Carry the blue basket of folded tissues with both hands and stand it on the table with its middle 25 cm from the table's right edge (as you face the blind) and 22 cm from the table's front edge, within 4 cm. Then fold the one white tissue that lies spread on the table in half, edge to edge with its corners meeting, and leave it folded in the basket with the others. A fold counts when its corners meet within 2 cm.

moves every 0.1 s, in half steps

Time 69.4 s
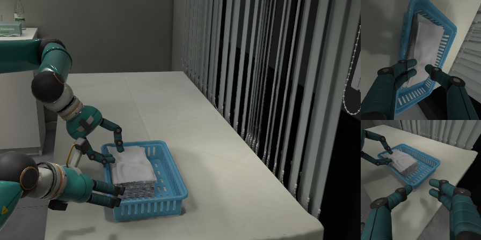C522 R466610422545553572585500447033t500474645i512524646m488525646e407605318 L460620481558580517572440537016t500517646i512484647m488484647e408572543

L474474499498502516500
L470464503499504508500
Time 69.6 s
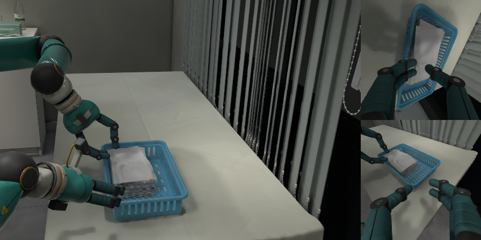C522 R467610422545553572585500447033t500474645i512524646m488524646e407605318 L457617481554583516575444536016t500517646i512484647m488484647e407570543

L463452512498510498500
L456442522501514490500
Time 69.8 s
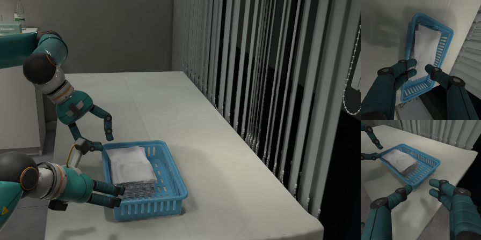C522 R467610422545553572585500447033t500474645i512524646m488525646e407605318 L453611482557581513575443533016t500517646i512484647m488484647e405568547

L453438526502516484500
L457442524502516484500e454462544
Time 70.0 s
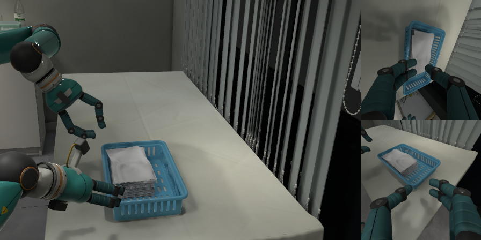C522 R466610422545553572585500447033t500474645i512524646m488525646e407605318 L448604485563577510573438528016t500517646i512484647m488484647e400564552

L470458519501512488500
L481472512501508492500
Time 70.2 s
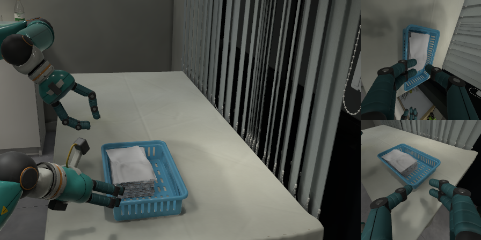C522 R466610422545553572585500447033t500474645i512524646m488524646e407605318 L445601487566575508572435525016t500517646i512484647m488484647e396560556

L491488505
hold
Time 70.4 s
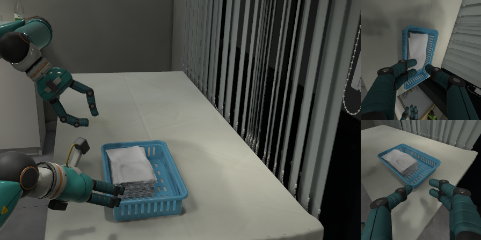C522 R466610422545553572585500447033t500474645i512524646m488524646e407605318 L444599487567574507571434524016t500517646i512484647m488484647e394560557

hold
L500500500
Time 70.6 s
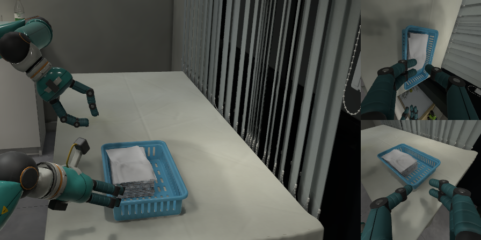C522 R466610422545553572585500447033t500474645i512524646m488525646e407605318 L444599487567574507571434524016t500517646i512484647m488484647e394560557

hold
hold
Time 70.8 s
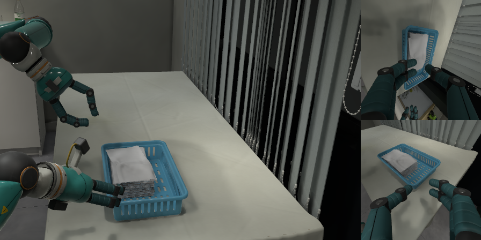C522 R466610422545553572585500447033t500474645i512524646m488524646e407605318 L444599487567574507571434524016t500517646i512484647m488484647e394560557

hold
hold
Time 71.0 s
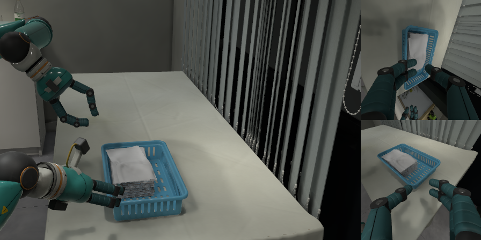C522 R466610422545553572585500447033t500474645i512524646m488524646e407605318 L444599487567574507571434524016t500517646i512484647m488484647e394560557

done
